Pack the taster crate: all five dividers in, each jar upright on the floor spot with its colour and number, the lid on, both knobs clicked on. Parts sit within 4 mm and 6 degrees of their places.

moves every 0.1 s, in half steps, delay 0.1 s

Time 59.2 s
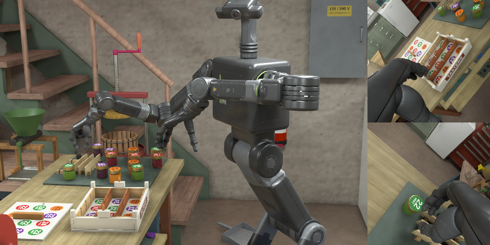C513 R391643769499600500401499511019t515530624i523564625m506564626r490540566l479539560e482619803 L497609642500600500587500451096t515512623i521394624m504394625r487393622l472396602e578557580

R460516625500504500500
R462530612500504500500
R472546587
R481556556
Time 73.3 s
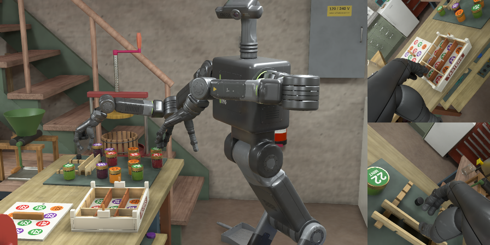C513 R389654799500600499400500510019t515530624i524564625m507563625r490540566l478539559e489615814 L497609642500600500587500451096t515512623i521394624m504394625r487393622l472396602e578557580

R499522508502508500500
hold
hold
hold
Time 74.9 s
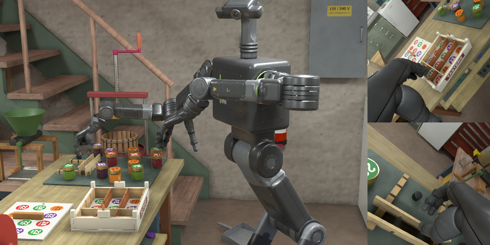C513 R388662801500600500401500516019t515530624i524564625m507563625r490540566l478539559e490617812 L497609642500600500587500451096t515512623i521394624m504394625r487393622l472396602e578557580

R502540498
R502526500
hold
R502502498
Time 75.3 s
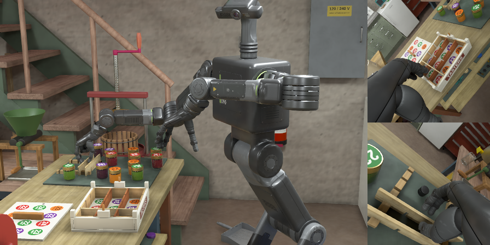C513 R388670801500600499401500516019t515530624i524564625m507563625r490540566l478539559e490620810 L497609642500600500587500451096t515512623i521394624m504394625r487393622l472396602e578557580

hold
R500498498
hold
Rt500505500i500496500m499495500
hold
Rt500505500i500496500m500495500
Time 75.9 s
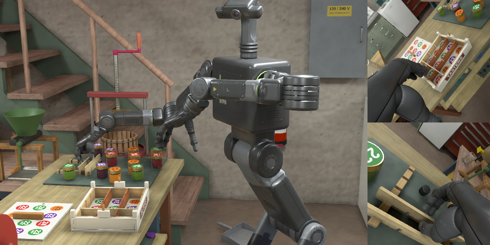C513 R388671801500600500401500516015t515532624i524562625m506561626r490540566l478539559e490620809 L497609642500600500587500451096t515512623i521394624m504394625r487393622l472396602e578557580

Rt500505500i500495500m500495500
Rt500504500m500495500
Rt500505500i500495500m500495500
Rt500500499i500495500m500495500
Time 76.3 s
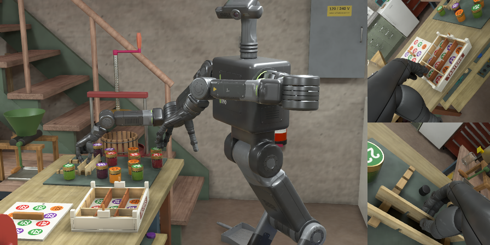C513 R388671801500600500401500516004t515537625i524557625m506555626r490540566l478539559e490620809 L497609642500600500587500451096t515512623i521394624m504394625r487393622l472396602e578557580

Ri500495500m500499499
Rt500504499i499499500m500497499
Rt501513497i499498499m500496498r500500498l501501499
Rt502519494i498495497m499493496r500500497l501501497
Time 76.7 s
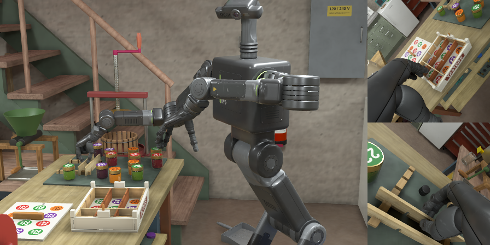C513 R388671801500600500401500516003t515536624i524554626m506553626r490540566l478539559e490620809 L497609642500600500587500451096t515512623i521394624m504394625r487393622l472396602e578557580

Rt502519493i498493496m499491495
R502488498i498492496r500500497
R500470498m499490495r500500497l500500498
R500444500t502517494i499492497l500500498
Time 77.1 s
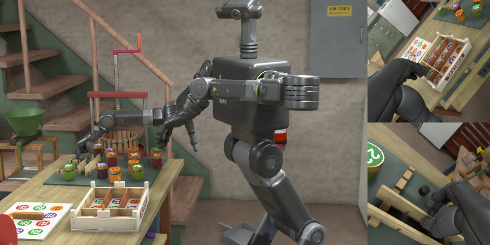C513 R388670801500600500401500516000t515539624i523554625m506554626r490540562l479540556e490620810 L497609642500600500587500451096t515512623i521394624m504394625r487393622l472396602e578557580

R502420500r500500497l500501498
R506404489500496500500
R513402468500486500500r500501497l500501498
R524418435500476500500
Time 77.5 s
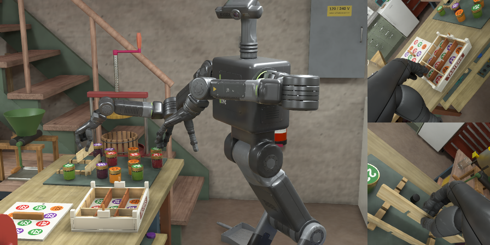C513 R389654800499600500401500514000t515539624i524554625m506553626r491540559l479541554e489616813 L497609642500600500587500451096t515512623i521394624m504394625r487393622l472396602e578557580

R538444403500466500500
R547470378500460498500r499501498l500501498
R551484370500456498500
R551492368498454500500
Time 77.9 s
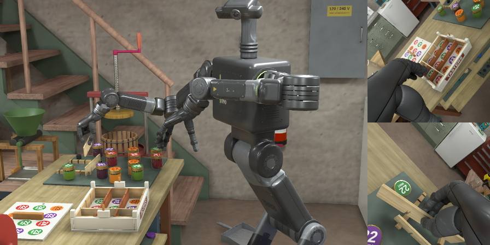C513 R397644780500600500401500490000t515539624i524554625m506553626r490541557l478541552e490614815 L497609642500600500587500451096t515512623i521394624m504394625r487393622l472396602e578557580

R549496368498452500500r500502499
R549498370498450500500
R548498372498450500500
R548498372500450500500
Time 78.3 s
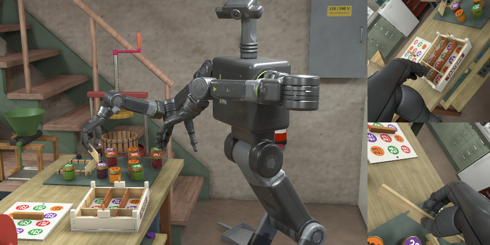C513 R407643753500600500410500456000t515539624i524554625m506553626r490543556l478542551e488617811 L497609642500600500587500451096t515512623i521394624m504394625r487393622l472396602e578557580

R548498374500450500500
R548498372498448500500
R548498374498450500500
R548498374500450500500
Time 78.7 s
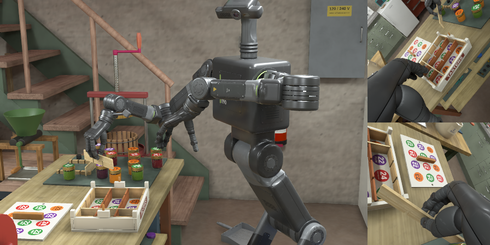C513 R416643727500600500431500427000t515539624i524554625m506553626r490543556l478542551e482620801 L497609642500600500587500451096t515512623i521394624m504394625r487393622l472396602e578557580

R550498372500450500500
R550500372500452500500
R550500372498454500500
R547508378498458500500
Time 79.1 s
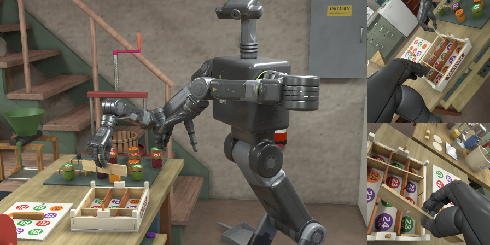C513 R427643700500600500461500408000t515539624i524554625m506553626r490543556l478542551e475622785 L497609642500600500587500451096t515512623i521394624m504394625r487393622l472396602e578557580

R547520384498460500500
R537536407500466500500
R526552439500474500500
R513558470498482500500
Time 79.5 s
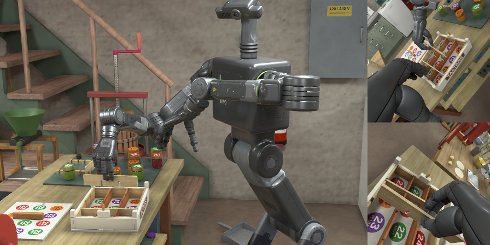C513 R435649678500600501487501401000t515539624i524554625m506553626r490543556l478542551e472623768 L497609641500600500587500451096t515512623i521394624m504394625r487393622l472396602e578557580

R505550491498490500500
R502532500
R501514504
R502502502
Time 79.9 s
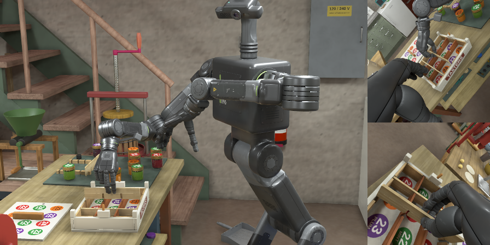C513 R436658676501600500493500400000t515539624i524554625m506553626r490543556l478542551e474626764 L497609641500600500587500451096t515512623i521394624m504394625r487393622l472396602e578557580

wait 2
Rt501517494
hold
R499498504
R499498506
hold
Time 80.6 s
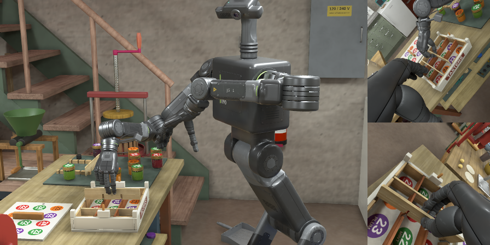C513 R436659676501600500493500400000t515539624i524554625m506553626r490543556l478542551e474626764 L497609641500600500587500451096t515512623i521394624m504394625r487393622l472396602e578557580

hold
hold
Rl501499501
hold
hold
Rl501499501
hold
Rl501499501
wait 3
R502500502496498501500
R501504504491498503500
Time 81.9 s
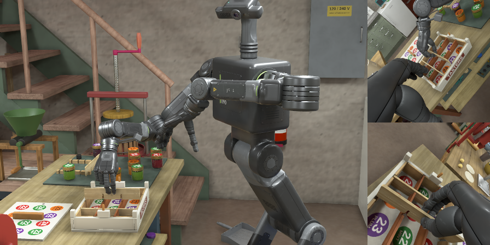C513 R436659676501600500493500400000t515539624i524554625m506553626r490543556l479540552e474626765 L497609641500600500587500451096t515512623i521394624m504394625r487393622l472396602e578557580

R503508505491498503500
R503510505493498503500
R502514502
R500520502
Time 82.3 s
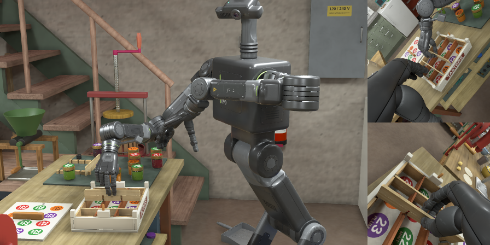C513 R436660676499600495494495400000t515539624i524554625m506553626r490543556l479540552e476627767 L497609641500600500587500451096t515512623i521394624m504394625r487393622l472396602e578557580

R502524502
R502522502
R502520502
R502520502
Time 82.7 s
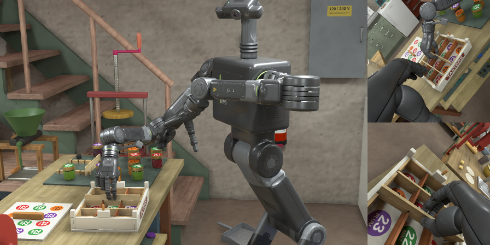C513 R436665676499600495495495400000t515539624i524554625m506554626r490543556l479540552e477629767 L497609641500600500587500451096t515512623i521394624m504394625r487393622l472396602e578557580

R502520502
R500520502
R500514502
R502508502
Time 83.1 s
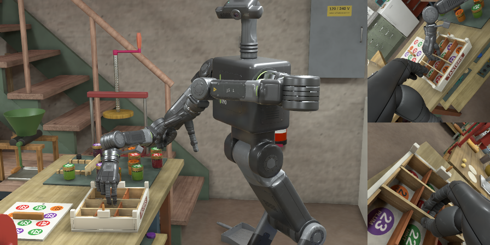C513 R436669676499600495495495400000t515539624i524554625m506554626r490543556l479540552e478630767 L497609641500600500587500451096t515512623i521394624m504394625r487393622l472396602e578557580

R502504500
hold
hold
hold
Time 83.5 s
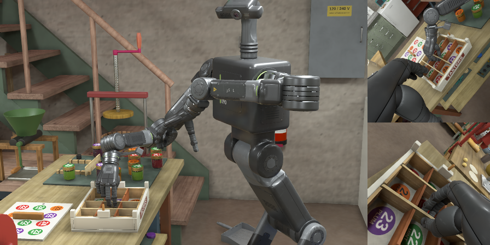C513 R436671676499600495495494400000t515539624i524554625m506553626r490543556l479540552e478630766 L497609641500600500587500451096t515512623i521394624m504394625r487393622l472396602e578557580

R500498502t501509498i499496499m500495498l500499501
R500496502t501500500i500499500m500499500l500500501
Rt500499500i500501500m500501500l500501500
R502492502t500499500i500502500m500502500l500501500
R502480502t500499499i500503499m500502499
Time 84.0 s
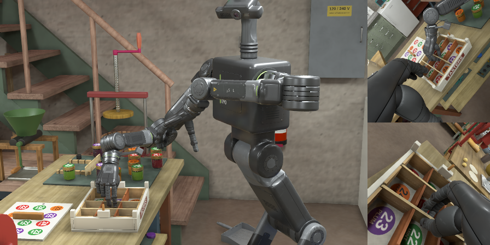C513 R436671676499600495495495400003t515537625i524555625m506554626r490543556l479540553e478630766 L497609641500600500587500451096t515512623i521394624m504394625r487393622l472396602e578557580

R501462504t500498500i500503500m500503500
R498440510500508500500t500493499i500508500m500508499r500498503l501499502
R494424523500516500500i500506501r500499503l501499504e493492517
R483422556500528500500t500495500r500498506l500499503
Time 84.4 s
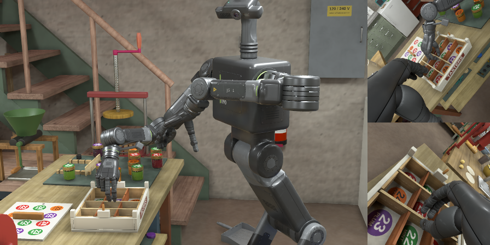C513 R436664677498600495493495400009t515535625i524559625m506558626r490543556l478540553e477629768 L497609641500600500587500451096t515512623i521394624m504394625r487393622l472396602e578557580

R474436591500536498500r500499503l500500502
R466460616502540498500l500500502
R462478626502542498500r500500502
R462492628502546498500
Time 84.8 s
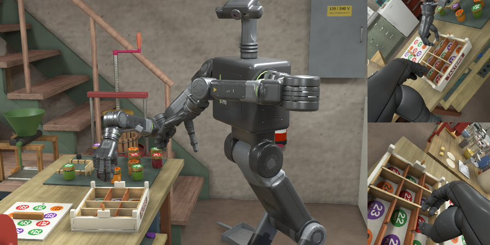C513 R431651693498600496470495405019t515530625i524563626m506564625r490541561l478539556e478627780 L497609641500600500587500451096t515512623i521394624m504394625r487393622l472396602e578557580

R460496627500548500500r500500502l501500502
R460498627502548500500r500500502
R460498627502550498500r500500502
R460498627502552498500r500500502l500500501e537486560
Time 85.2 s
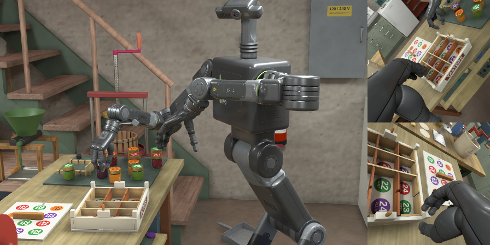C513 R422650719497600497440496420019t515529625i524563626m506564625r490541564l479539559e485624798 L497609642500600500587500451096t515512623i521394624m504394625r487393622l472396602e578557580

R462500626500550498500e536488552
R462500628500550498500r500499501
R460500627502550498500r500499501
R458498627502550498500
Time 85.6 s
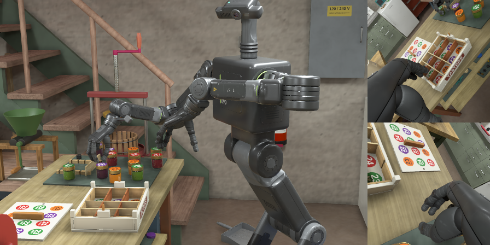C513 R414650745498600498416497447019t515529625i524563626m506564625r490541565l479539560e492621810 L497609642500600500587500451096t515512623i521394624m504394625r487393622l472396602e578557580

R460498625502550498500
R460498625502548498500
R460500623502546498500
R461504619500542498500
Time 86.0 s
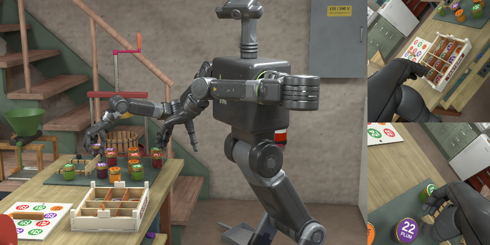C513 R406650771499600499402499479019t515529625i524563626m506564625r490540566l479539560e496618816 L497609642500600500587500451096t515512623i521394624m504394625r487393622l472396602e578557580

R467510610500536500500
R472518591502530500500
R479528572502526500500
R487532543500518500500
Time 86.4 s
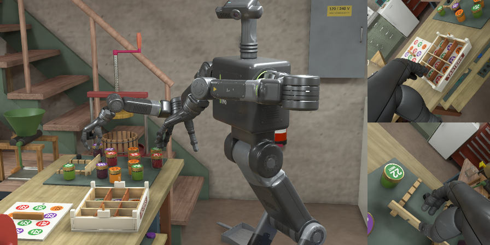C513 R399652794500600500400500506019t515529625i524563626m506564625r490540566l479539560e497616818 L497609642500600500587500451096t515512623i521394624m504394625r487393622l472396602e578557580

R493532521500512500500
R497520506502506500500
hold
hold
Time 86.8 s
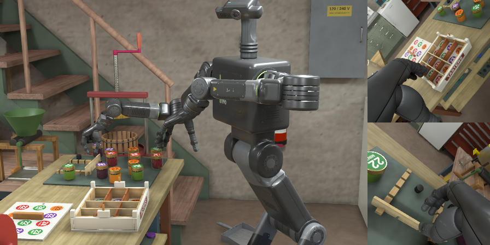C513 R396659801500600499401500516019t515529625i524563626m506564625r490540566l479539560e497618816 L497609642500600500587500451096t515512623i521394624m504394625r487393622l472396602e578557580

hold
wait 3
R501498496
hold
hold
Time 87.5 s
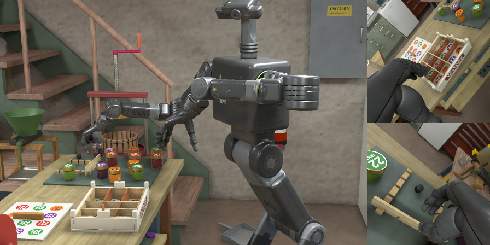C513 R396659801500600500401500516019t515529625i524563626m506564625r490540566l479539560e497618816 L497609642500600500587500451096t515512623i521394624m504394625r487393622l472396602e578557580

hold
R502512498
R502530498
R504546499
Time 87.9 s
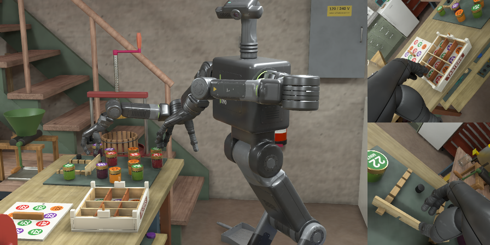C513 R396661800500600500401500516019t515529625i524563626m506564625r490540566l479539560e497619816 L497609642500600500587500451096t515512623i521394624m504394625r487393622l472396602e578557580

R502550498
R502540498
R500524498
R500510498
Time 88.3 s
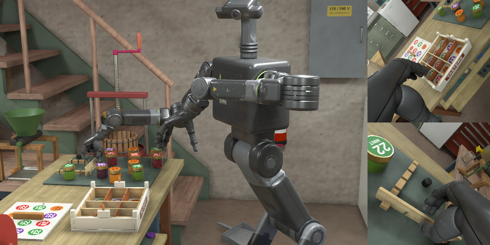C513 R397670800500600500401500516019t515529625i524563626m506564625r490540566l479539560e498622814 L497609642500600500587500451096t515512623i521394624m504394625r487393622l472396602e578557580

hold
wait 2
Rt500506500i500494500m501496501
hold
Rt500506500i500493500m500495500
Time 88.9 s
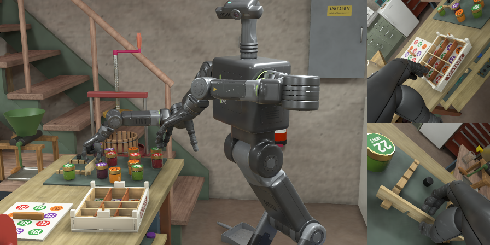C513 R397671800500600500401500516018t515530625i524562626m506563625r490540566l479539560e498622813 L497609642500600500587500451096t515512623i521394624m504394625r487393622l472396602e578557580

Rt500505500i500493500m500494500
Rt500505500i500493500m500494500
Rt500505500m500494500
Rt500502499
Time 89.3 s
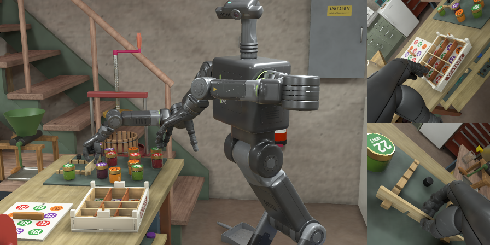C513 R397671800500600500401500516004t515537625i525555627m506556626r490540566l479539560e498622813 L497609642500600500587500451096t515512623i521394624m504394625r487393622l472396602e578557580

Rt501508497i498493497m500497498r500500499l500500499
Rt502515494i497491496m499495496r500500497l501500497
Rt502520493i497490496m499493496
R502488500r500500497
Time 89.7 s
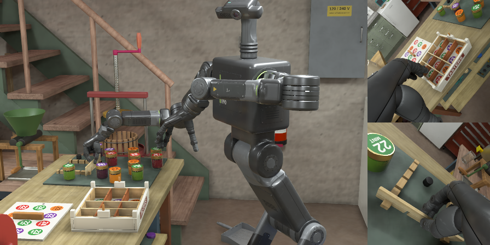C513 R397671800500600500401500516001t515537625i525553626m506554625r490540565l479539559e498622813 L497609642500600500587500451096t515512623i521394624m504394625r487393622l472396602e578557580

R502470498i497489496r500500497l501500497
R500442498t502517493
R500418498m500493496r500500497
R504402490500494500500r500500497l500500498
